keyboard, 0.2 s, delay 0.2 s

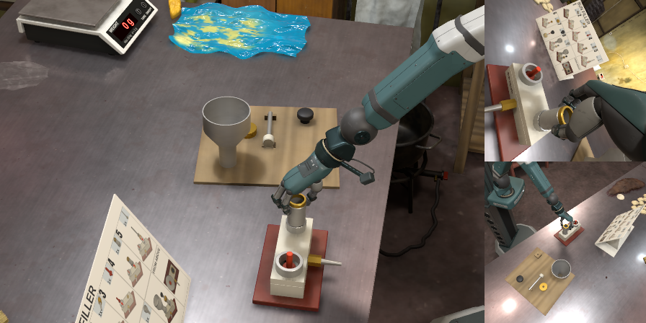R 102 1192 1249, -8 97 22, -94 0 -34, 31, tips 14 22 124, 24 69 126, 6 68 125. Base. Camera 1334, -1 65 76, 100 1 0

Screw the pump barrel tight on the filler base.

> k3 e4 l1 x15
